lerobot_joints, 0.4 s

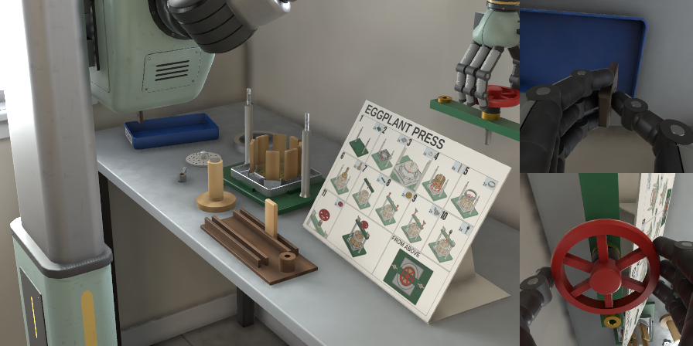R joints 129 38 -134 88 -73 30 -46, 582 -321 364, 0 0 -100, -100 0 0, 93, tips 0 -57 145, 23 48 146, 0 54 146, -23 50 147. L joints 104 98 -124 81 -61 6 61, 351 683 131, 17 -4 -99, -96 23 -17, 4, tips 0 12 145, 23 -3 145, 0 -10 147, -23 -6 147. Torso joints 841. Base. Camera -488 -1219 780, 50 77 -39, 84 -54 0
{"right_j1.pos": 128.7, "right_j2.pos": 37.7, "right_j3.pos": -133.7, "right_j4.pos": 88.4, "right_j5.pos": -73.1, "right_j6.pos": 30.2, "right_j7.pos": -46.3, "right_grip.pos": 74, "right_thumb_x.pos": 0.0, "right_thumb_y.pos": -56.6, "right_thumb_z.pos": 145.0, "right_index_x.pos": 23.0, "right_index_y.pos": 48.4, "right_index_z.pos": 146.5, "right_middle_x.pos": 0.0, "right_middle_y.pos": 54.4, "right_middle_z.pos": 146.3, "right_ring_x.pos": -23.0, "right_ring_y.pos": 49.8, "right_ring_z.pos": 146.8, "left_j1.pos": 104.4, "left_j2.pos": 98.0, "left_j3.pos": -124.0, "left_j4.pos": 81.2, "left_j5.pos": -61.4, "left_j6.pos": 5.9, "left_j7.pos": 61.2, "left_grip.pos": 3, "left_thumb_x.pos": 0.0, "left_thumb_y.pos": 12.3, "left_thumb_z.pos": 144.5, "left_index_x.pos": 23.0, "left_index_y.pos": -2.9, "left_index_z.pos": 144.7, "left_middle_x.pos": 0.0, "left_middle_y.pos": -9.7, "left_middle_z.pos": 146.8, "left_ring_x.pos": -23.0, "left_ring_y.pos": -6.4, "left_ring_z.pos": 146.6, "t1.pos": 841.2, "forward.pos": 0.0, "left.pos": 0.0, "turn_left.pos": 0.0}

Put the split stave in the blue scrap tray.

{"right_j1.pos": 128.9, "right_j2.pos": 37.8, "right_j3.pos": -133.6, "right_j4.pos": 88.5, "right_j5.pos": -73.2, "right_j6.pos": 30.2, "right_j7.pos": -46.2, "right_grip.pos": 62, "right_thumb_x.pos": 0.0, "right_thumb_y.pos": -18.6, "right_thumb_z.pos": 141.0, "right_index_x.pos": 23.0, "right_index_y.pos": 29.3, "right_index_z.pos": 144.6, "right_middle_x.pos": 0.0, "right_middle_y.pos": 33.4, "right_middle_z.pos": 145.5, "right_ring_x.pos": -23.0, "right_ring_y.pos": 30.1, "right_ring_z.pos": 145.9, "left_j1.pos": 94.8, "left_j2.pos": 94.0, "left_j3.pos": -126.9, "left_j4.pos": 78.8, "left_j5.pos": -49.4, "left_j6.pos": 10.1, "left_j7.pos": 64.5, "left_grip.pos": 0, "left_thumb_x.pos": 0.0, "left_thumb_y.pos": 6.2, "left_thumb_z.pos": 142.3, "left_index_x.pos": 23.0, "left_index_y.pos": -2.8, "left_index_z.pos": 144.7, "left_middle_x.pos": 0.0, "left_middle_y.pos": -0.7, "left_middle_z.pos": 142.8, "left_ring_x.pos": -23.0, "left_ring_y.pos": -4.5, "left_ring_z.pos": 145.2, "t1.pos": 844.0, "forward.pos": 0.0, "left.pos": 0.0, "turn_left.pos": 0.0}
